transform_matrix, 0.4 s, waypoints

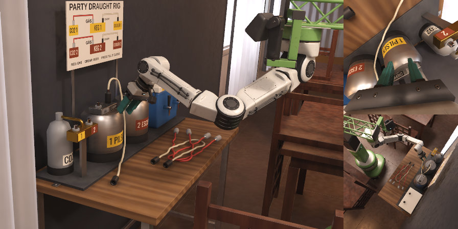R 968 79 232, 55 -10 -83, 51 82 25, 38. Camera 590 1581 696, 12 -95 -29, -99 -14 6
matrix: -0.658 0.513 0.551 0.968 0.562 0.822 -0.095 0.079 -0.502 0.247 -0.829 0.232; gripper: 0.038

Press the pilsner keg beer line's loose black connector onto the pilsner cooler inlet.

matrix: -0.568 0.765 0.304 0.944 0.808 0.588 0.030 0.132 -0.156 0.262 -0.952 0.187
